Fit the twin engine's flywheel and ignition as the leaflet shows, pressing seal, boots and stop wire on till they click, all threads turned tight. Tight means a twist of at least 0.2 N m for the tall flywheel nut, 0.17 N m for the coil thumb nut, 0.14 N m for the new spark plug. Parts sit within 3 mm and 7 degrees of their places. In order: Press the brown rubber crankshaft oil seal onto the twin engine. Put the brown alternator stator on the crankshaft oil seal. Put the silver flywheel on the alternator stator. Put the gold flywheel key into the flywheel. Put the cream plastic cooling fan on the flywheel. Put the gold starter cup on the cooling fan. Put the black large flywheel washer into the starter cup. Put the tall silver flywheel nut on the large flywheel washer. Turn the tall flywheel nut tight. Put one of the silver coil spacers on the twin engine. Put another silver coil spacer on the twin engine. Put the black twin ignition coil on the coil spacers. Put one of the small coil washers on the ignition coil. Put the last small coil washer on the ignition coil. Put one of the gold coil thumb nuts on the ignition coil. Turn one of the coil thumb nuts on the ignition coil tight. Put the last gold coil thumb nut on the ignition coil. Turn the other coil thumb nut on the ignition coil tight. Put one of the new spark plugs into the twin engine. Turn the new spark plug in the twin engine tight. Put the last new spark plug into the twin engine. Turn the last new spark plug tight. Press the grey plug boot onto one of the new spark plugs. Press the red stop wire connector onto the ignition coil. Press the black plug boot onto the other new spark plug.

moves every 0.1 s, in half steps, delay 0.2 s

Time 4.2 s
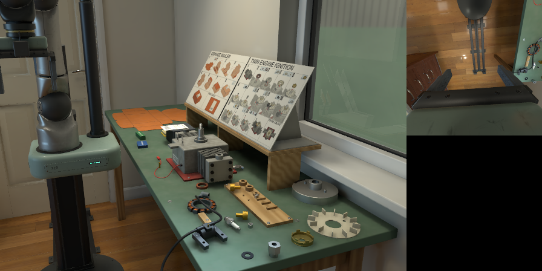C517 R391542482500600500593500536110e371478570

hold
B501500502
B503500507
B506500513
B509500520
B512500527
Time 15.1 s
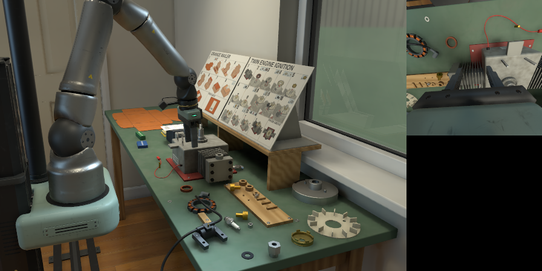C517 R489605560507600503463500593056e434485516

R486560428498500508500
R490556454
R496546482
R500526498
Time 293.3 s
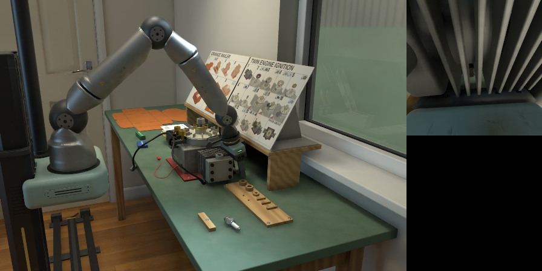C517 R532634572521596517459493591070e464508547

R498478496
R496474494
R494470492
R496468492
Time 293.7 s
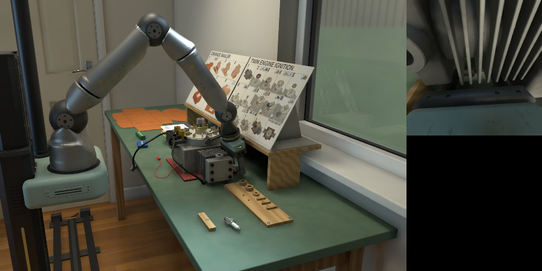C517 R532630571521596517459493591070e462505546

R496476494
hold
R500498500
hold
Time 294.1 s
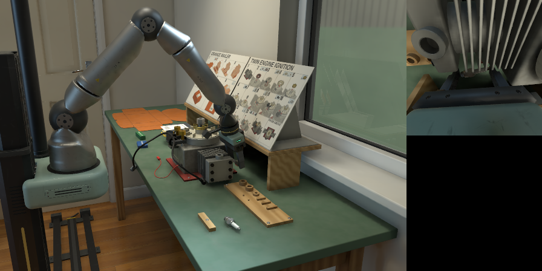C517 R530624570521596517459493591070e458501545

hold
R498486496
R494464490
R496452474
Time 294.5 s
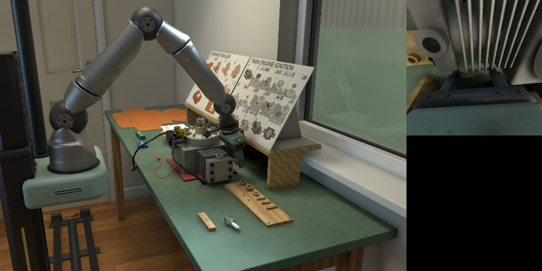C517 R530624570521596517459493591070e458501545

R502454452498504500500
R508462426498506500500
R512468406498508498500
R506480398500510498500
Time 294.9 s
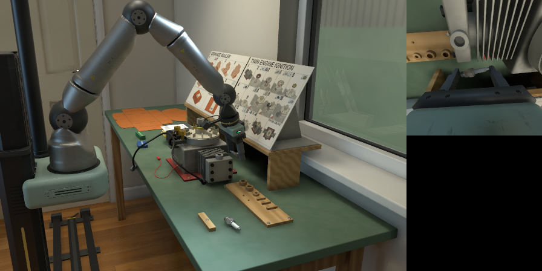C517 R530614562521597515460494592070e453497542

R492496400500510500500
R472514404498510500500
R456530408498510500500
R448538410498510500500
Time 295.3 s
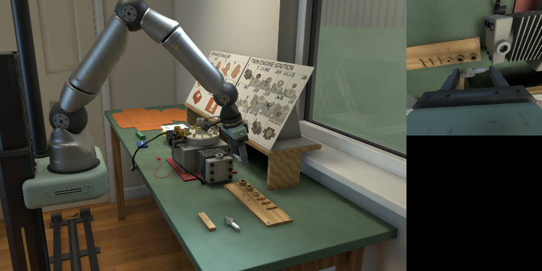C517 R530611540523596513467495594070e449494532

R446540410498510498500
R446542416498508498500
R450546424498508500500
R466550446
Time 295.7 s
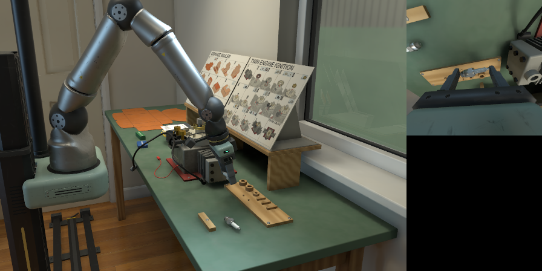C517 R519619520525596510474496596070e447493522

R486550476500502500500
R498536494
R500516500
hold
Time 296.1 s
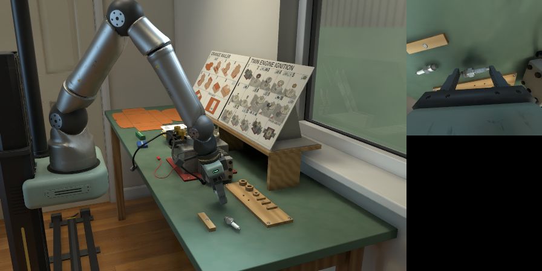C517 R513630510525596509477497597070e449497513

hold
R500500502
R500504502
R500514502
R500520502
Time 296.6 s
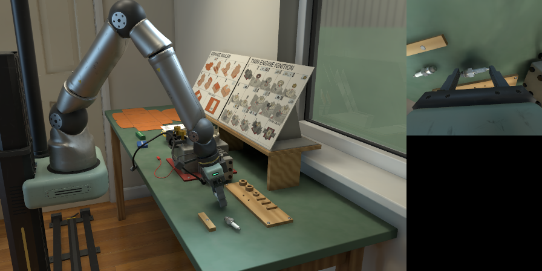C517 R513631510525596509477497597070e450498512

R500514500
hold
hold
hold
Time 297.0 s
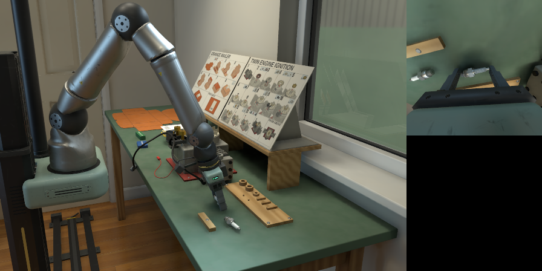C517 R513634511525596509477497597070e452500511

R500500500500500500509
hold
hold
hold
R498490500500498502500
